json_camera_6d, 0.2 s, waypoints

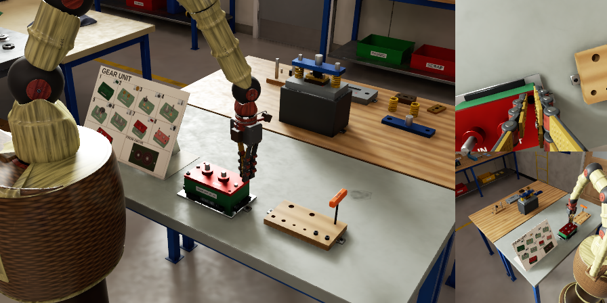R 56 65 1658, 1 86 51, 65 38 -66, 11. Base. Camera 981, 0 -87 -50
{"arm": {"position": [0.056, 0.065, 1.658], "rotation": [0.758, -0.338, 0.558, 0.652, 0.376, -0.658], "gripper": 0.011}, "base": [0.000, 0.000, 0.000]}

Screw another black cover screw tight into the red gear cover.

{"arm": {"position": [0.053, 0.065, 1.658], "rotation": [0.781, -0.319, 0.537, 0.624, 0.387, -0.679], "gripper": 0.000}, "base": [0.000, 0.000, 0.000]}
